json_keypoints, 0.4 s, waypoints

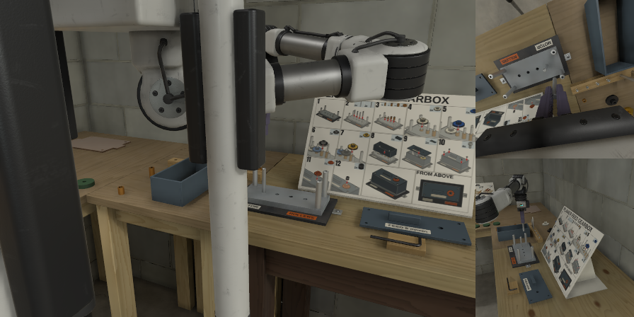R 594 -10 180, 0 1 -100, 12 99 1, 9. Base. Camera -257 -343 399, 86 41 -31, 42 -91 -1
{"arm": {"points": [594.5, -10.8, 300.1, 592.2, -24.0, 180.0, 595.7, 4.5, 180.2]}, "base": [0.0, 0.0, 0.000]}

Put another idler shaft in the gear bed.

{"arm": {"points": [577.0, -61.6, 269.0, 576.5, -70.8, 149.0, 576.6, -50.8, 149.1]}, "base": [-0.1, 0.0, 0.000]}
